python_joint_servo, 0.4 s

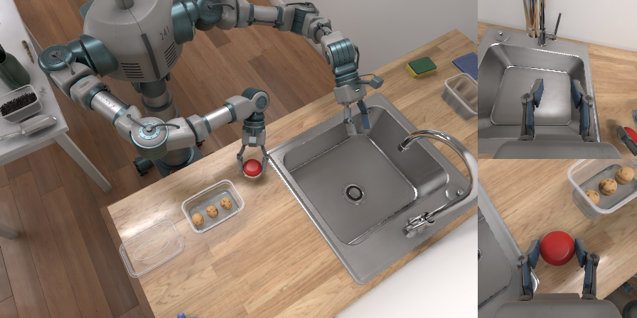R joints 86 -15 -93 76 -130 108 121, 494 132 53, 55 -35 -76, -55 -83 -2, 62. L joints 54 68 -32 104 63 -64 -148, 606 421 202, 79 -10 -60, 0 -99 16, 50. Torso joints 363. Base. Camera 852 -152 991, -39 25 -89, 52 85 1
right.servo_j([1.497, -0.263, -1.630, 1.328, -2.271, 1.890, 2.106])
right.gripper.move(0.062)
left.servo_j([0.939, 1.183, -0.553, 1.817, 1.107, -1.120, -2.588])
left.gripper.move(0.050)
torso.move(0.363)
base.move(0.000, 0.000, 0.000)

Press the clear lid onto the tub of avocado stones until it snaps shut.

right.servo_j([1.501, -0.263, -1.626, 1.333, -2.267, 1.896, 2.107])
right.gripper.move(0.077)
left.servo_j([0.939, 1.179, -0.555, 1.825, 1.098, -1.123, -2.577])
